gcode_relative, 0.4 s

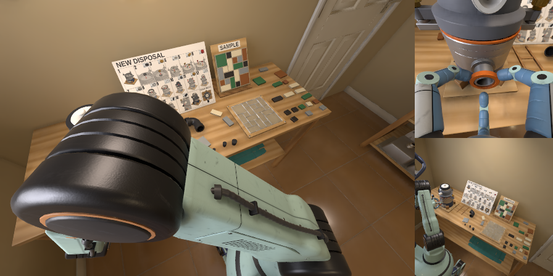R 381 380 105, 89 -11 -45, -32 -86 -41, 48, tips 0 -32 132, 29 16 132, -27 16 133. Base. Camera 42 180 637, 50 -23 -83, -42 -91 0

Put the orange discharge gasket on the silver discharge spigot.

G91 G1 X3.6 Y-0.9 Z-0.8 A-0.2 B-11.2 C-0.1 S45.7
